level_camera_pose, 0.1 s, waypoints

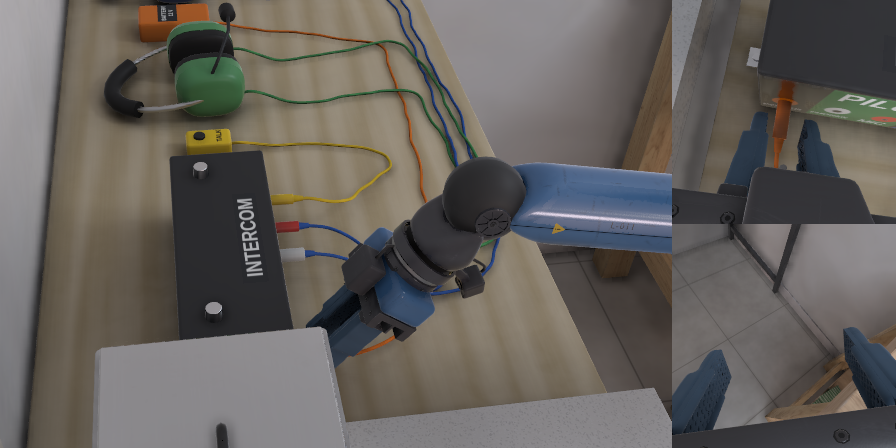R 712 645 1094, -56 67 49, 35 -35 87, 94. L 21 710 611, -61 79 -10, -17 0 99, 28. Base. Camera 772, 3 67 74, 100 -4 0
R678661523444567549535465587094 L505677403439579490483500599028 B500500500

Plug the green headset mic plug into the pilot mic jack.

L518674418438578489483501599028
